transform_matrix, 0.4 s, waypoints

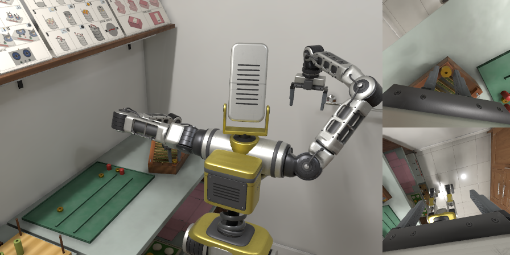R 376 -148 434, 0 0 -100, 0 -100 0, 110. L 296 429 78, 0 0 -100, -73 68 0, 35. Base. Camera -1030 -328 960, 81 41 -42, 44 -90 -1
right matrix: 1.000 0.000 0.000 0.376 0.000 -1.000 0.001 -0.148 0.000 -0.001 -1.000 0.434; gripper: 0.110
left matrix: -0.684 -0.729 0.001 0.296 -0.729 0.684 0.004 0.429 -0.004 0.002 -1.000 0.078; gripper: 0.035
base: 0.000 0.000 0.000

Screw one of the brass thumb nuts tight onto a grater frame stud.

right matrix: 1.000 0.000 0.000 0.375 0.000 -1.000 0.001 -0.149 0.000 -0.001 -1.000 0.433
left matrix: 0.094 -0.996 0.002 0.296 -0.996 -0.094 0.002 0.430 -0.002 -0.003 -1.000 0.078
